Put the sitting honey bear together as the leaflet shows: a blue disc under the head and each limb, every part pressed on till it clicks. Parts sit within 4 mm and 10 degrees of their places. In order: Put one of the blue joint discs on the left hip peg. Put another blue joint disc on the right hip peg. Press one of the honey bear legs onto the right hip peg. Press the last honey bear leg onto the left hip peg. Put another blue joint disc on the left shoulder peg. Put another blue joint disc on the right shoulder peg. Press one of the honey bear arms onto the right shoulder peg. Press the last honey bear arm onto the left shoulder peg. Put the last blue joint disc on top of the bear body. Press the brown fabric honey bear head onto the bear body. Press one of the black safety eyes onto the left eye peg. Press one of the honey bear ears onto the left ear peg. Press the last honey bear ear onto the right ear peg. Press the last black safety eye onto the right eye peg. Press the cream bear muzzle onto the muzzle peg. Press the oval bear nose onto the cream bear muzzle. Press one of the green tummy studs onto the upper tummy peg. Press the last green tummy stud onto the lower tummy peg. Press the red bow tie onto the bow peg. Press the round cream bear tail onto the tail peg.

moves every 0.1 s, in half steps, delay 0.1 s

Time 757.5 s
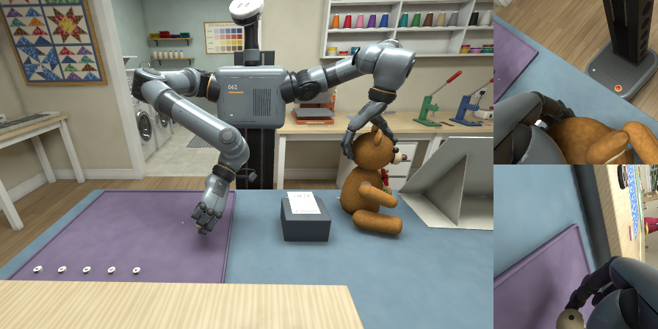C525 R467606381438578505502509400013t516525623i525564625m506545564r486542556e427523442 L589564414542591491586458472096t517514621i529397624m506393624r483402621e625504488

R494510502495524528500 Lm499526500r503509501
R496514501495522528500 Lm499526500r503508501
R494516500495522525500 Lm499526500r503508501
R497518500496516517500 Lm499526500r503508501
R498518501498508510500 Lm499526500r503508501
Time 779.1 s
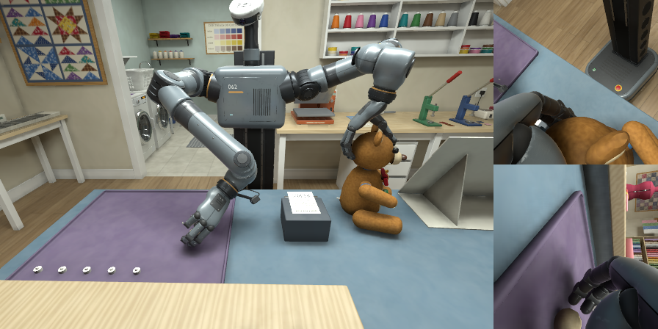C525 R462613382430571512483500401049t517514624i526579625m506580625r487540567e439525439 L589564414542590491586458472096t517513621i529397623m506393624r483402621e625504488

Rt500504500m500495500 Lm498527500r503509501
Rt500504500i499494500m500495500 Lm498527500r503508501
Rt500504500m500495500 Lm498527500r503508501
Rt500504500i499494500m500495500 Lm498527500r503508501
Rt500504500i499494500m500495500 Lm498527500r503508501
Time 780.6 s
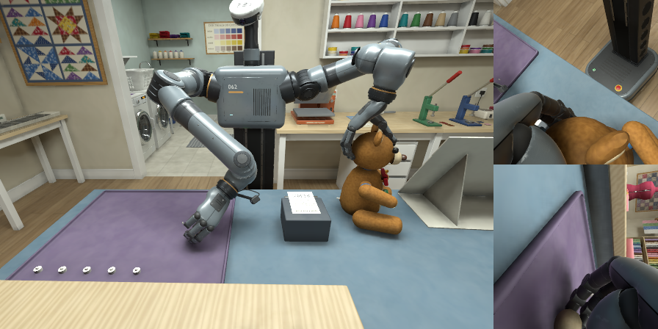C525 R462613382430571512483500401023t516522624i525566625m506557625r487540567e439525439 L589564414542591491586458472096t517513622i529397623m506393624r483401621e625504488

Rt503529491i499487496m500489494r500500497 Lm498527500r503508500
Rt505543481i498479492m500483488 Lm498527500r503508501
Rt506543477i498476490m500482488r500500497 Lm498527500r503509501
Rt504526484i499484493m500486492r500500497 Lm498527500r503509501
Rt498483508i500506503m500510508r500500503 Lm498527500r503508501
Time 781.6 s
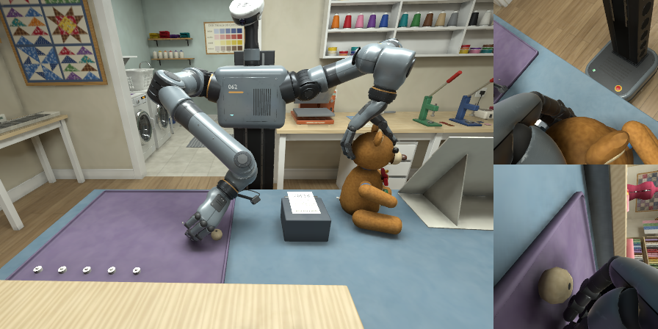C525 R462614382430571512483500401000t517540624i524557625m506551625r487540567e439525439 L589564414541591491586458472096t517513622i529396623m506393624r483401621e625504488

Rt500494500i500503500m500508500 Lm498527500r503508501
Rt500488499i501515500m500513499 Lm498527500r503508501
Rt500483499i502521498m500517500 Lm498527500r503508501
Rt500481499i502524497m500518500 Lm498527500r503508501
Rt500483500i503526496m500516500 Lm498527500r503508500
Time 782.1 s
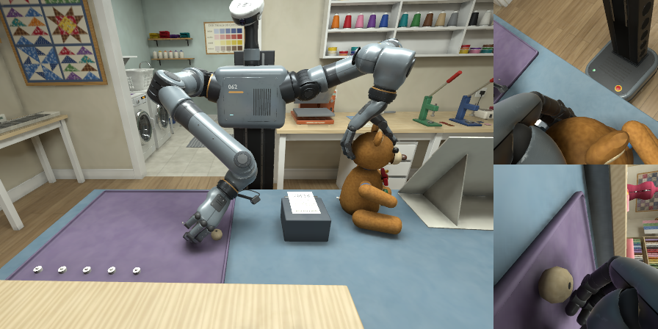C525 R462614382430570512483500401023t517528623i525568624m506566624r487540567e439525439 L589564414542591491586458472096t517513622i529396623m506393624r483401621e625504488

Ri502520497 Lm498527500r503508500
Ri501514499m500505500 Lm498527500r503508500
Ri500505501 Lm498527500r503509501
Ri500497502 Lm498527500r503509501
Ri499494503 Lm498527500r503509501
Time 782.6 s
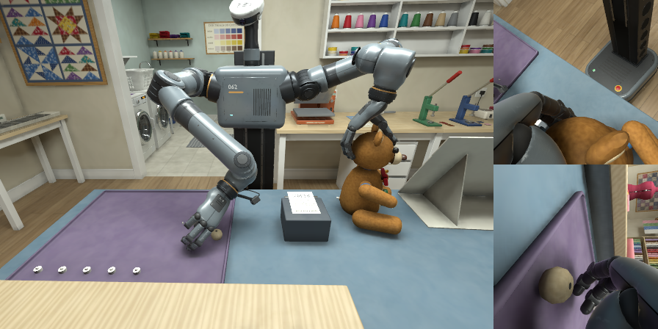C525 R462614382430571512483500401055t517514623i528592621m506579624r487540567e439525439 L589564414542591491586458472096t517513622i529396623m506393624r483402621e625504488

Ri499491503 Lm498527500r503509501
Ri499491502 Lt501454501m498527500r503509501
Ri499490501 Lm498527500r503509501
Ri499491501 Lm498527500r503508501
R507494502i499492500 Lt502453501i496538501m498525500r503507500
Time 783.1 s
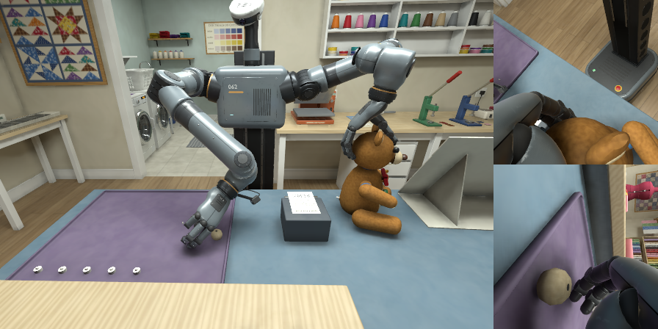C525 R462613382430571512483499401051t517514623i527583625m506579624r487540567e439525439 L589564414541591491586458472096t517514621i529398624m506394624r483403621e625504488

R526476499 Lm498525500r503507500
R537462495i500499500 L498496501m498525500r503507500
R539458496i500502500 Lm498525500r503508500
R528470499i500503500 Lm498525500r503508501
R513486500 Lm498526500r503509501
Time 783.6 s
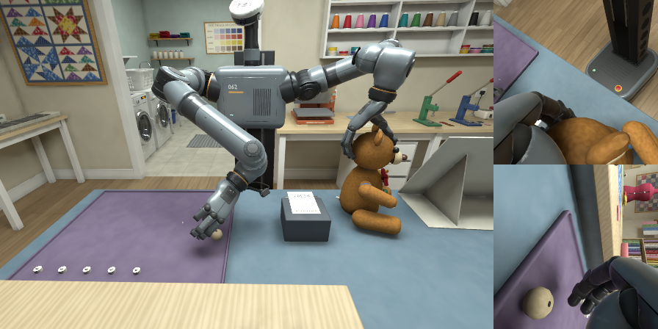C525 R470606381430571512483500401048t517514623i526578625m506579624r487540567e443522439 L589564414542591491586458472096t517514621i529397624m506394624r483402621e625504488

R502498499 Lm498526500r503509501
Lm498526500r503508501
Lm498526500r503508500
Rt500499500i500501500m500499500 Lm498526500r503508500
Rt500494501i501508501m500491497 Lm498526500r503508500
Rt500484501i502517501m500475481 Lm498526500r503509501
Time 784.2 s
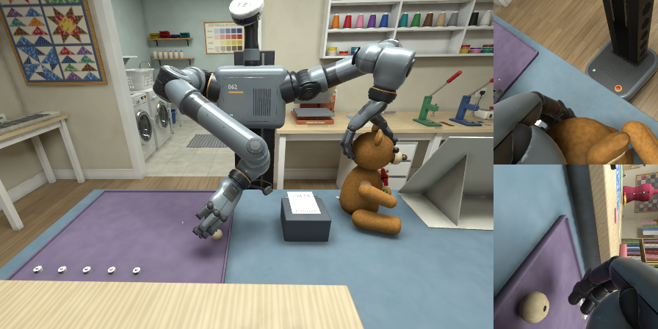C525 R471605380430571512483500401049t517513624i527580625m506579624r487540567e444521438 L589564414542591491586458472096t517514621i529397624m506394624r483402621e625504488

Rt500478499i502522499m500468463 Lm498526500r503509501
Rt501480498i502517498m500476459 Lm498526500r503509501
Rm500490471 Lm498525500r503508501
Rm500499488 Lm498525500r503508501
Rm500499495 Lm498526500r503508500
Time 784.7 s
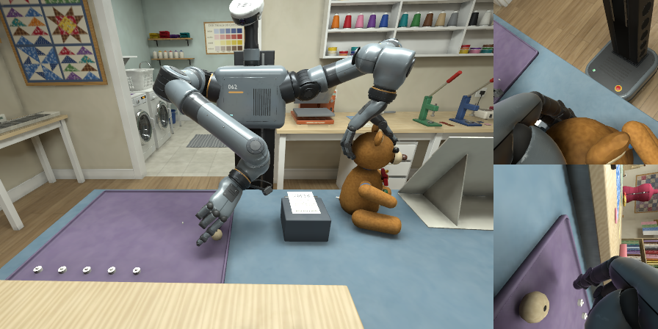C525 R471605380430571512483500401070t517488622i529605624m506544578r487540567e444521438 L589564414542591491586458472096t517514621i529397624m506394624r483402621e625504488

Lm498526500r503508500
Rm500499498 Lm498526500r503508500
Lm498525500r503509501
R498498501499500493500t499512502i499495501 Lm498525500r503509501
R497496503497500481500t499517502i499490501 Lm498526500r503509501
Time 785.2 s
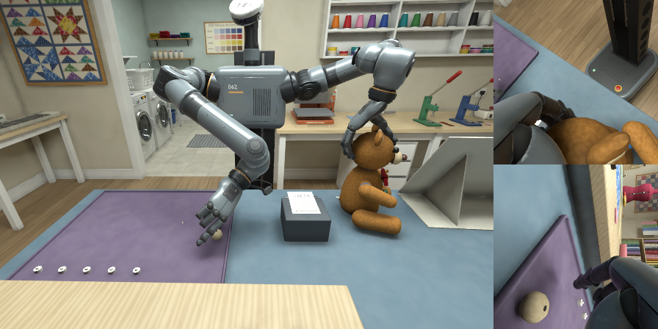C525 R471605380431571512483500401070t517488622i529605624m506544575r487540567e444521438 L589564414542591491586458472096t517514621i529397624m506394624r483402621e625504488

R494494502497500471500t500517501i499489500 Lm498526500r503508501
R491494502495498463500t500512500i499488500 Lm498526500r503508501
R491494502493498458500t500512500i499488500 Lm498525500r503508501
R493494504494500455500i499487500 Lm498525500r503508500
R493496504494500455500t500509500i500496500r500500499 Lm498525500r503508500
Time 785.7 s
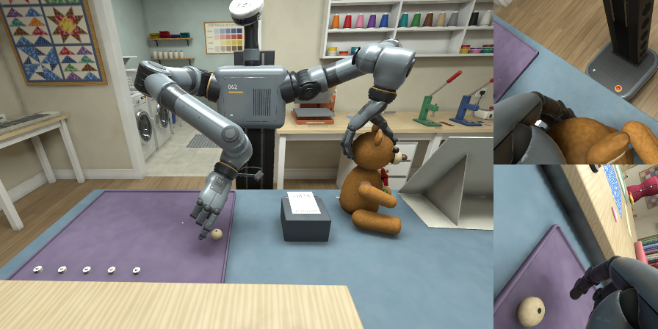C525 R470604381456590507484500401037t517511624i527586625m506544575r487540567e429518442 L589564414541591491586458472096t517514621i529397624m506394624r483402621e625504488

R491496502495500457500t501522497i499484499m500500498r500500498 Lm498525500r503508500
R491496502495500457500t500500499i500497500m500501500r500500499 Lm498525500r503509501
R491498502494498455500t501510498i499483497m500500499r500500499 Lm498525500r503509501
R491502502494498455500t499489501i500504500m500500501r500500501 Lm498525500r503509501
R490504503495500457500t500492501 Lm498525500r503508501
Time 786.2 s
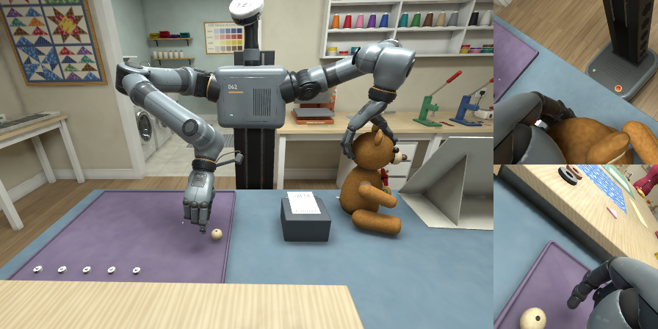C525 R470604381496600501485501401017t517524622i526570624m506544574r487540566e410518451 L589564414541591491586458472096t517514621i529397624m506394624r483402621e625504488

R491506502493500458500 Lm498525500r503508501
R491510502492500457500 Lm498525500r503508501
R491510502494498455500t500499500 Lm498525500r503508500
R491512502494498455500 Lm498525500r503508500
R491512502494500455500 Lm498525500r503508500
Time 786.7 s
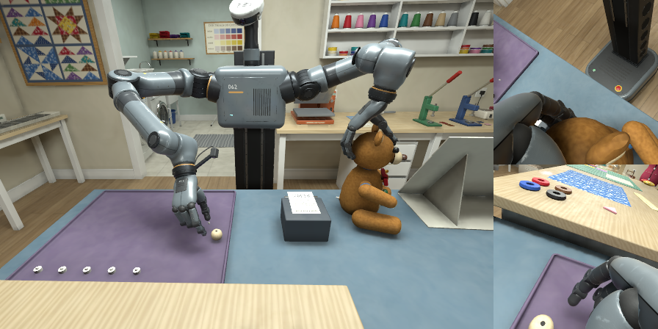C525 R469606381536593495486501401030t517514623i526578625m506544575r487540566e396524462 L589564414541591491586458472096t517514621i529397624m506394624r483402621e625504488

R493512504495498457500 Lm498525500r503509501
R495510504495498460500 Lm498525500r503509501
R497510503496500467500e484540524 Lm498525500r503509501
R494508500496500477500e483558530 Lm498525500r503508501
R494504500497500487500e488542523 Lm498525500r503508501
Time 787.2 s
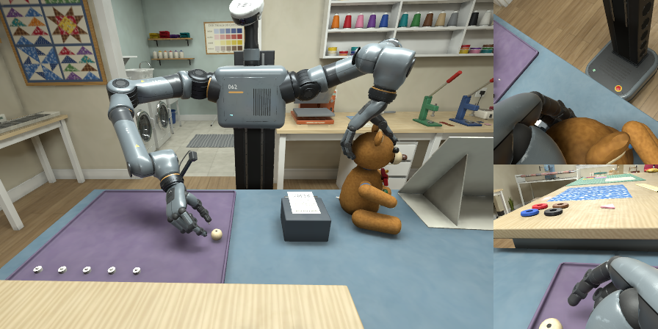C525 R469608382566575492487501401030t517514623i526578625m506544575r487540566e390532470 L589564414541591491586458472096t517514621i529397624m506394624r483402621e625504488

R497502500 Lm498525500r503508501
Lm498525500r503508500
Lm498525500r503508500
Lm498525500r503508500
R498500501 Lm498525500r503509501
